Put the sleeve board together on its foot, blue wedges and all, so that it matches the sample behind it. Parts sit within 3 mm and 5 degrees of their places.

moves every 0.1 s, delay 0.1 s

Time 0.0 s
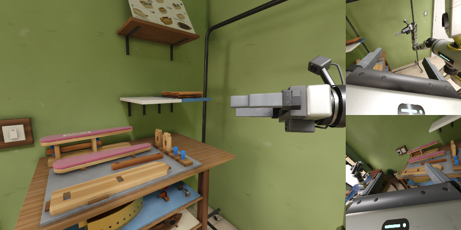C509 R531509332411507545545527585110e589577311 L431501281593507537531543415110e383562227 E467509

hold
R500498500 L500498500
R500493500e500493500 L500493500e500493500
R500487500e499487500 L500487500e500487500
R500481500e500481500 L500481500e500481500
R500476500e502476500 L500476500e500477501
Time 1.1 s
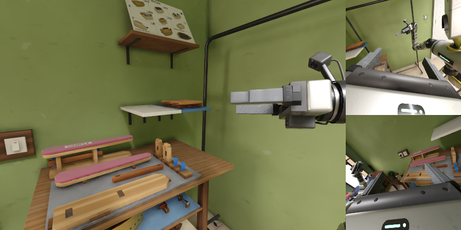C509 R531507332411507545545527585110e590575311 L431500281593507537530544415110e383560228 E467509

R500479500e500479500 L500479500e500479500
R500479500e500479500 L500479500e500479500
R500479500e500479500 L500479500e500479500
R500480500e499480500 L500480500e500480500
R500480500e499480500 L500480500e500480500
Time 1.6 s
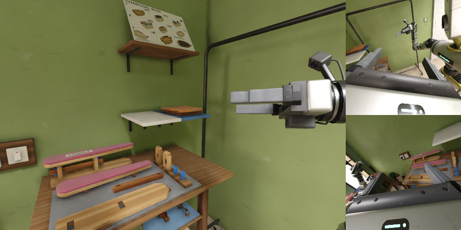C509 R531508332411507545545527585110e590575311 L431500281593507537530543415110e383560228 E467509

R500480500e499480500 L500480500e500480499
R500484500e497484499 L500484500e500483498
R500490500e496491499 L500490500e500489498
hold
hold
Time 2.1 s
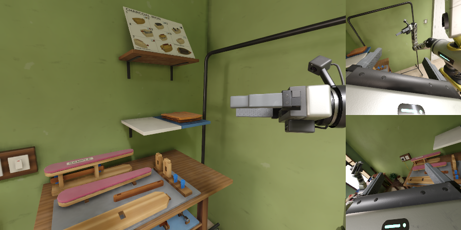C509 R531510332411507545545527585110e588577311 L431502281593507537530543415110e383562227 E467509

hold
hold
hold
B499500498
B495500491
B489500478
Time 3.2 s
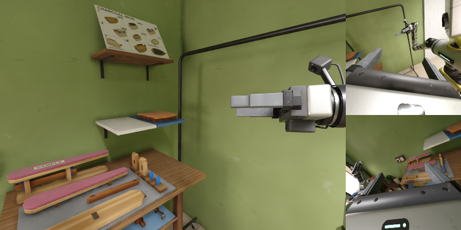C509 R531509332411507545545527585110e592577307 L431501281593507537530543415110e384562229 E467509

B464503426
R500500500 B464502427
B466502431
B470502438
B474502447
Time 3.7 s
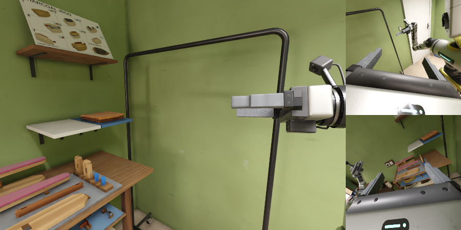C509 R531509332411507545545527585110e591577308 L431502281593507537530544415110e384562229 E467509

B480501458
B486500471
R498500501 B493500485
R497500501 L498500500 B501500494
B511500494
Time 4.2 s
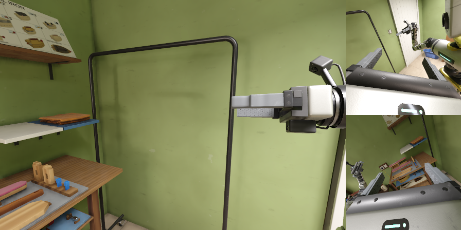C509 R531509332411507545545527585110e588577311 L431501281593507537530544415110e382562228 E467509

B522500487
B533499479
B542499472
B549498467
R500500501 B556498463
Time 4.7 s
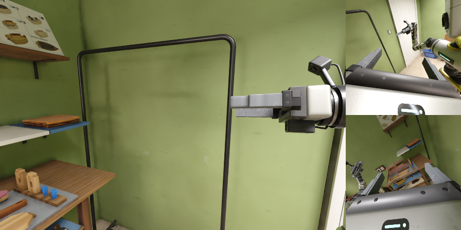C509 R531509332411507545545527585110e588577312 L431501281593507537531544415110e381562231 E467509

B561498459
B565498456
R500500500 L500500501 B567497455
R501500500 L501500501 B567497455
B565497456
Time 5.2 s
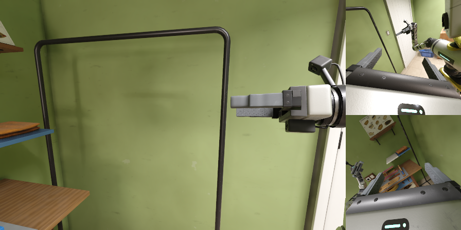C509 R531509332411507545545527585110e588577312 L431501281593507537530543415110e381562233 E467509

B562497459
B557498462
B550498466
B542499471
B533499478
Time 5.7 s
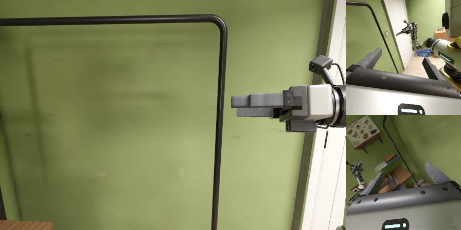C509 R531509332411507545545527585110e589577311 L431502281593507537530543415110e382562230 E467509

R500500499 B523500484
R499500499 L500500498 B513500491
B504500499
B502500508
B505500518
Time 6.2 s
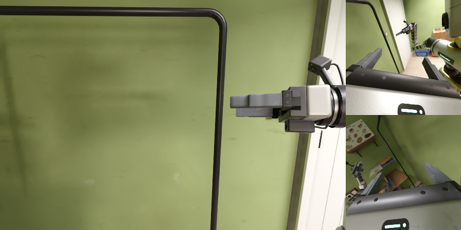C509 R531509332411507545545527585110e588577311 L431502281593507537530543415110e383562227 E467509

B510500527
L498500501 B513501536
B516501544
R499499500 B519501552
B522501559
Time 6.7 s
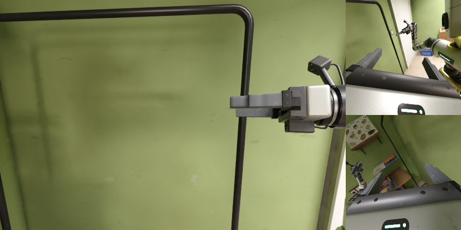C509 R531509332411507545545527585110e586577314 L430501281593507537531544415110e382562226 E467509

R499500501 B523501565
L499500499 B525501571
B526502575
B527502578
B528502580
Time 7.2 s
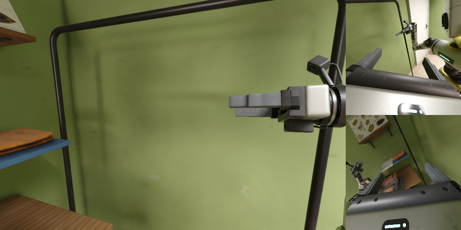C509 R531509332411507545545527585110e585577314 L430501281593507537531543415110e382562224 E467509

B529502581
B528502581
B527502579
R500500499 B527502576
B526502573
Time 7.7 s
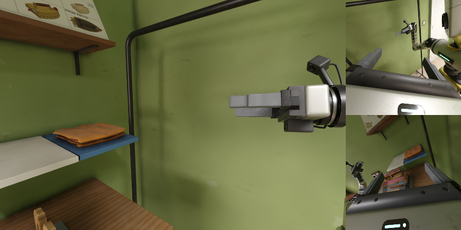C509 R530509332411507545545527585110e585577314 L430501281593507537531543415110e382562225 E467509

B524502568
B522501562
B519501556
R501500500 B517501549
L501500500 B514501540
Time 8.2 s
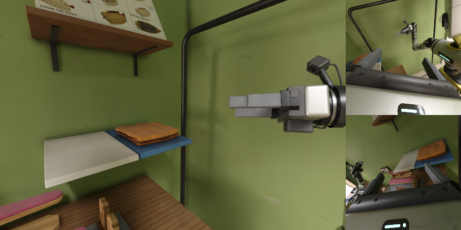C509 R530509332411507545545527585110e587577313 L430501281593507537531543415110e382562226 E467509

B511500531
B507500522
R502500499 B504500512
L501500500
hold
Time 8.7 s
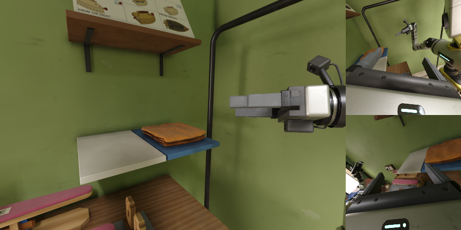C509 R531509332411507545545527585110e589577311 L430502281593507537531543415110e383562227 E467509

R501500500
hold
hold
hold
E505504
E524520
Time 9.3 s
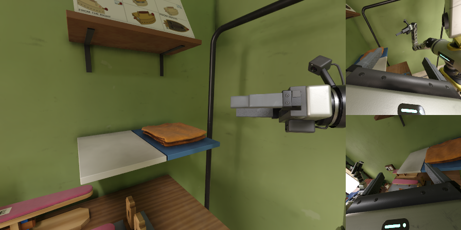C509 R531509332411507545545527585110e589577310 L431501281593507537530543415110e383562228 E467509

E555546
E589575
E617598
E633611
E634612
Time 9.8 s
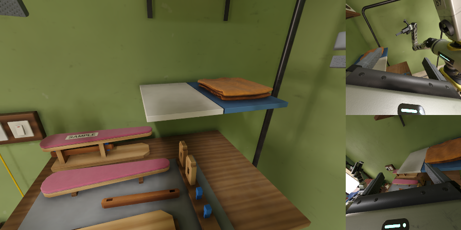C531 R574501307441507580579527556110e616569262 L461493307599507491489543411110e395553280 E494532

E620600
E592577
E556547
hold
hold
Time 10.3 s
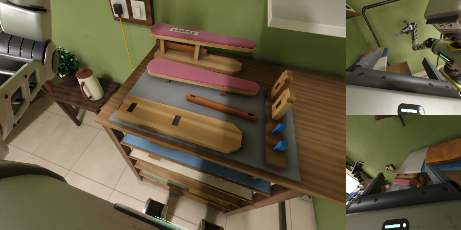C554 R601494269483507598595527514110e618561210 L500486319585507447450543425110e429546325 E520554

hold
hold
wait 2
R498510502499497498500 L505510501500499502500
R496521505498493496500 L510521502499498504493
R494533509497489494500 L516533504498497506500
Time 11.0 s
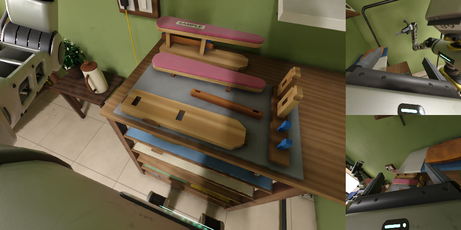C554 R601496268481508598595525516110e616565210 L502489319585508447449542425110e429548326 E521555

R493543511496486493500 L520542505498496508488
R492547511496484492500 L523547506498496509500
R491548511496484492500 L523548506499496510495
R491549511496484491500 L523549505499496510500
R492549511496484491500e482518489 L523549506498495509496
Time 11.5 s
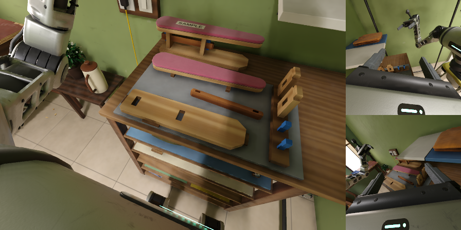C554 R596520274458519589590514540110e604581215 L514512322586520453449532420093e428557322 E521555

R493549510495484491500e486512483 L523549506498495509500
R493548510495484491500e491506479 L523548505498496510495
R492548510496484492500e494503482 L522548505498496510500
R493549510496484491500e499498481 L522548506498495510495
R494549509496484491500e501497487 L522548506498495510500
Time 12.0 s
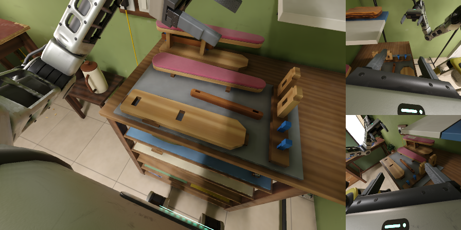C554 R592546280437533570575505566110e599584205 L526539325585534459451520415079e429564319 E521555

R494548509496484491500e504495492 L523548506498496509495
R494548510496484491500e506494497 L522549506498496509500
R494548510496485491500e511489497 L522548505499495509500
R497548514496485491500e513489506 L523547505499495509500
R500546520496486492500e511493520 L526546505498496509500
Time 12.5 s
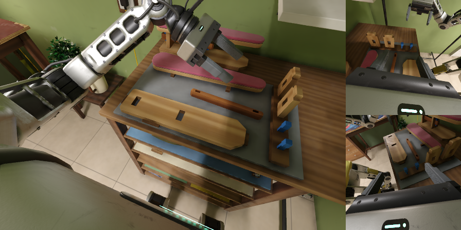C554 R589573285426549546553500585110e604580204 L539565328581547464456509411074e436569318 E521555

R505538530497489493500e508496535 L530543504498496509500
R510529539498492495500e505497545 L535538502499496507500
R514519546 L540530500500497505500
R517511550500499499500 L544525499500498504500
R518507550 L547518498
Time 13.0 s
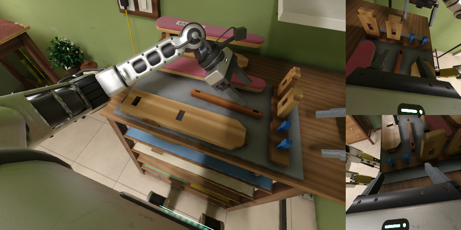C554 R594590305424557531538500592110e607577227 L557586329576556468460501408074e454571317 E521555

R517506548 L547512497
R513504538 L537507497
R509502527 L525504498
R505500514 L512502499
R502500505 L504500500
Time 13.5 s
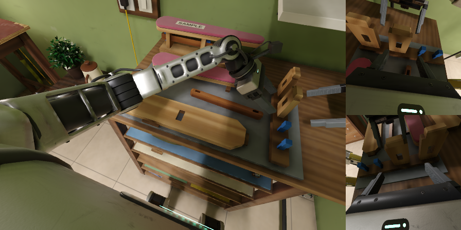C554 R601592325424557531538500592110e606569246 L577591327575557468461500408074e470568315 E521555

hold
L500499500
hold
hold
L508501500
L516503499
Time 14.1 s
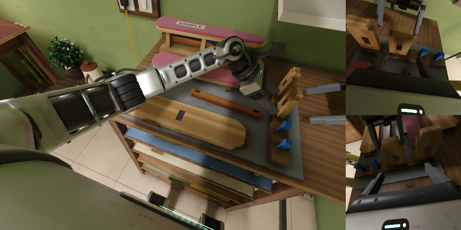C554 R601592325425557532539500592110e606569246 L578591327576557468461500408074e472568314 E521555

L521505498499499500500
L521506498
L520505498
L517504498
L510503499
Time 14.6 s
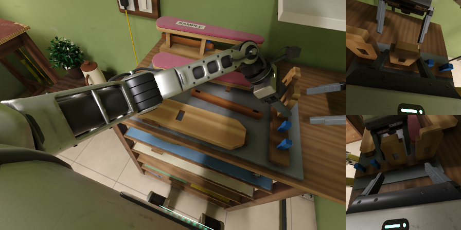C554 R601592325425557532539500592110e606569246 L589594326576557468462499408074e483565311 E521555

L504501500
hold
hold
L500500500500499500473
hold
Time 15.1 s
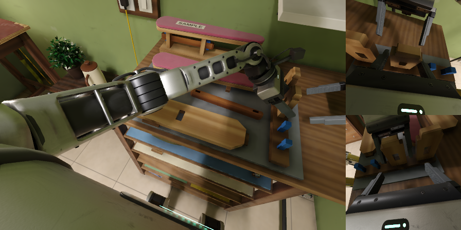C554 R601592325424557532539500592110e606569246 L590594326576557469462500407066e484564311 E521555

hold
hold
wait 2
L500491500
L499482500
L491480501
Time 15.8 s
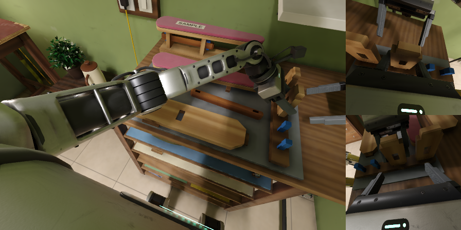C554 R601592325424557532539500592110e606569246 L590590326576557469463499407058e483563312 E521555

L481485502
L465492504
L453496504e456517508
L446498505
L445498505500501500500
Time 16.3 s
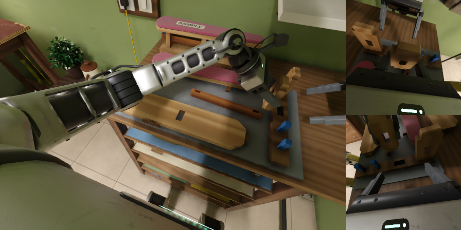C554 R601592325424557532539500592110e606569246 L570586328576557470463500407058e463569317 E521555

L445499504
L445499504
L444498504
L444498505
L444498505
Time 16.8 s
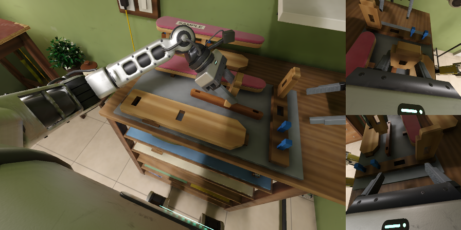C554 R601592325424557532539500592110e606569246 L540585330576557469463500407058e436572316 E521555

L445498505
L445499505
L444499505
L444498505
L444498505
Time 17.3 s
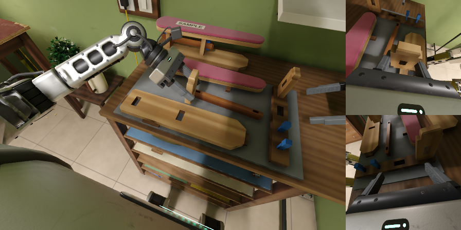C554 R601592325424557532539500592110e606569246 L510584333576557469462500407058e411568308 E521555

L445498505
L445499504
L446500504
L448502504500501500500
L460506501500502500500
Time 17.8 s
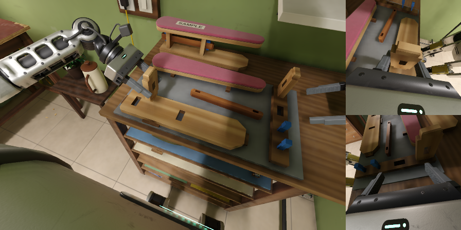C554 R601592325424557532539500592110e606569246 L481584335576557469462500408058e393557297 E521555

L474510499500503500500
L487507499
L496503500
hold
hold
hold
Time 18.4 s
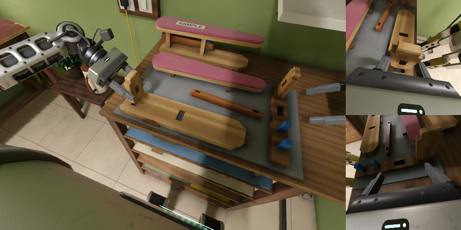C554 R601592325424557532539500592110e606569246 L474587335575557467460500409058e390555295 E521555

B503500505
B506500512
B506500512
hold
hold
hold
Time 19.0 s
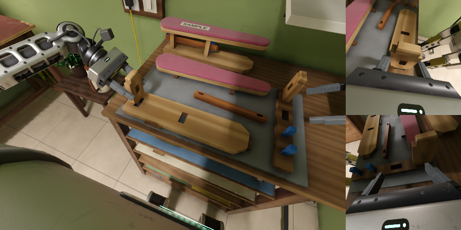C554 R601592325424557532539500592110e606569246 L474587335575557467460500409058e390555295 E521555

hold
hold
R500500508500500500493 L500502500500500499500
R500500518500501500485 L500504501499500499500
R498501530 L500504501499500499500
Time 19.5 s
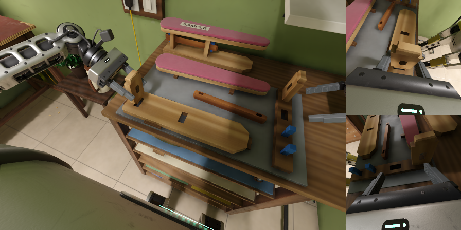C554 R601592329425557532539500592095e605567250 L474588335576556467460500409058e390556295 E521555

R496502535500501500490
R491502532
R487504524499501500493
R486505517
R489503512
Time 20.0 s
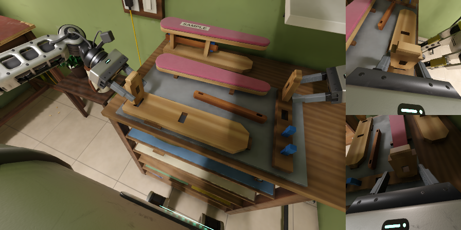C554 R596594343425557532540501592078e599558264 L474588335576556467460500409058e390556295 E521555

R494502507
R497501502
hold
hold
hold
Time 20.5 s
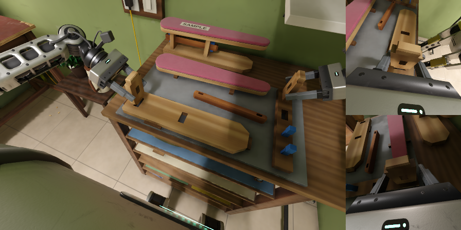C554 R594594345425557533540501592078e598558266 L474588335576556467460500409058e390556295 E521555

R500501500500500500469
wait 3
R500500500500500500490
R500500500500500500490
hold
hold
R500494500
